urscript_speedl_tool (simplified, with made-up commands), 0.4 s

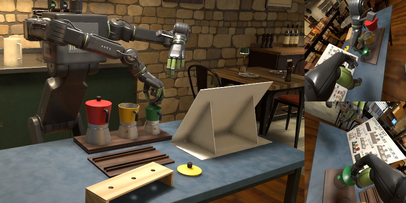R 30 416 1558, 3 100 2, 100 -3 -1, 9, tips 15 34 123, 24 57 125, 6 58 124, -10 43 56, -22 42 51. L 109 317 1712, -1 100 1, 18 -1 98, 39, tips 15 -20 124, 23 -74 125, 6 -74 125, -10 -40 66, -21 -39 60. Base. Camera 567, 2 26 97, 100 -6 0

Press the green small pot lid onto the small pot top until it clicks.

right: speedl(in_tool([0.000, 0.002, -0.023, 0.00, 0.00, 0.00]), a=5)
right: rq_move(255)
right: set_thumb([0.000, 0.000, 0.000])
right: set_index([0.000, 0.000, 0.000])
right: set_middle([0.000, 0.000, 0.000])
right: set_ring([0.000, 0.000, 0.000])
right: set_little([0.000, 0.000, 0.000])
left: speedl(in_tool([-0.002, -0.001, 0.001, 0.00, 0.00, 0.00]), a=5)
left: rq_move(150)
left: set_thumb([0.000, 0.000, 0.000])
left: set_index([0.000, 0.000, 0.000])
left: set_middle([0.000, 0.000, 0.000])
left: set_ring([0.000, 0.000, 0.000])
left: set_little([0.000, 0.000, 0.000])
set_base([0.000, 0.000, 0.000])
